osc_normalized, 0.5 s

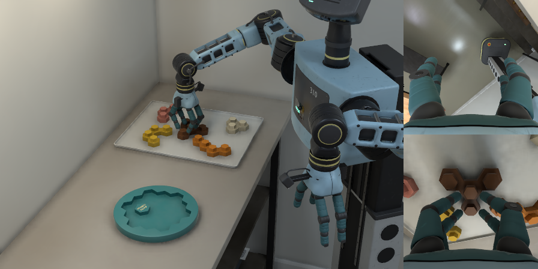R 306 -520 42, 0 0 -100, -58 81 0, 31, tips 19 -23 131, 19 23 131, -19 23 131, -19 -23 131. L 279 401 319, 0 0 -100, 0 -100 0, 112, tips 19 66 131, 19 -66 131, -19 -66 131, -19 66 131. Base. Camera 819 1384 1174, -24 -82 -51, -96 29 -1

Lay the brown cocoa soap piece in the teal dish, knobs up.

[0.002, -0.002, -0.023, 0.000, 0.000, 0.000, 0.50, 0.000, 0.013, 0.005, 0.000, -0.019, 0.003, 0.000, -0.019, 0.003, 0.000, 0.019, 0.003, 0.000, 0.000, 0.000, 0.000, 0.000, 0.000, -1.00, 0.000, 0.000, 0.000, 0.000, 0.000, 0.000, 0.000, 0.000, 0.000, 0.000, 0.000, 0.000, 0.000, 0.000, 0.000]
